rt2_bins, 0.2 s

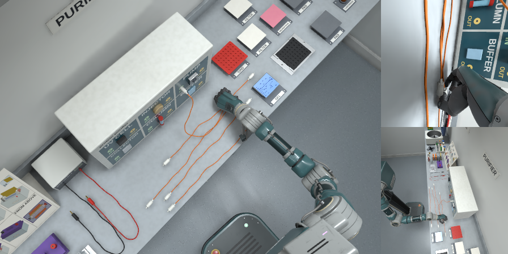R 612 -334 3, 48 -60 -64, 77 63 -1, 6, tips 17 31 106, 18 60 108, 6 43 75, -10 40 66, -22 39 60. Base. Camera 292 161 1483, 20 -19 -96, -65 -76 1

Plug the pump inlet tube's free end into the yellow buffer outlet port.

0 128 128 128 128 128 128 252 127 130 128 128 126 128 128 128 128 128 128 128 128 128 128 128 128 128
